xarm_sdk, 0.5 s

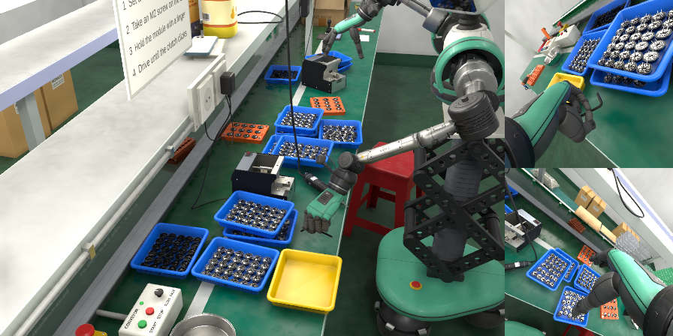R 426 61 394, 0 0 -100, 100 0 0, 96, tips 15 -12 123, 21 106 124, 4 106 125, -13 107 122, -28 104 102. L 422 573 41, -1 1 -100, -63 -78 0, 0, tips 17 -38 106, 19 -53 108, 6 -44 68, -10 -40 60, -21 -40 54. Camera 278 1743 952, 23 -83 -51, -97 -26 -2
right.set_servo_cartesian([426.4, 61.2, 393.6, -180.0, 0.0, 90.0])
right.set_gripper_position(850)
right.move_thumb(14.9, -12.0, 123.1)
right.move_index(21.1, 105.6, 124.2)
right.move_middle(3.9, 106.3, 125.3)
right.move_ring(-12.6, 106.7, 121.6)
right.move_little(-28.1, 104.4, 102.2)
left.set_servo_cartesian([422.0, 572.8, 40.8, -179.7, 0.7, -38.8])
left.set_gripper_position(0)
left.move_thumb(17.4, -37.8, 106.1)
left.move_index(18.9, -52.9, 108.0)
left.move_middle(6.4, -43.6, 67.7)
left.move_ring(-9.7, -39.7, 59.9)
left.move_little(-21.2, -39.5, 54.4)

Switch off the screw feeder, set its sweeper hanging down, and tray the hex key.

right.set_servo_cartesian([426.5, 61.2, 393.5, -180.0, 0.0, 90.0])
left.set_servo_cartesian([421.4, 573.4, 49.0, -180.0, 0.7, -38.9])
left.move_thumb(18.4, -45.7, 102.0)
left.move_index(21.0, -44.8, 102.9)
left.move_middle(6.4, -43.6, 63.7)
left.move_ring(-9.7, -40.8, 57.1)
left.move_little(-20.9, -41.1, 51.6)
